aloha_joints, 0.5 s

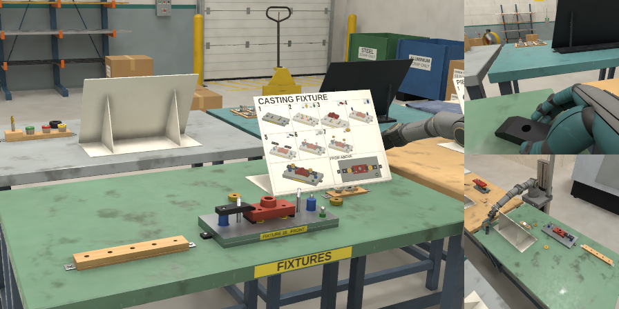R joints -8 77 -21 37 80 17 -5, 794 78 15, 43 62 -66, 84 -54 4, 28, tips 13 18 105, 20 58 106, 6 61 105. Torso joints 524. Base. Camera -791 1320 578, 86 -43 -28, -44 -90 2
[-0.145, 1.350, -0.369, 0.647, 1.403, 0.296, -0.093, 0.35, 0.013, 0.018, 0.105, 0.020, 0.058, 0.106, 0.006, 0.061, 0.105, 0.524, 0.000, 0.000, 0.000]

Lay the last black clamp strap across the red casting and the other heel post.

[-0.146, 1.352, -0.372, 0.645, 1.401, 0.298, -0.088, 0.10, 0.014, 0.040, 0.098, 0.019, 0.045, 0.102, 0.005, 0.048, 0.102, 0.524, 0.000, 0.000, 0.000]
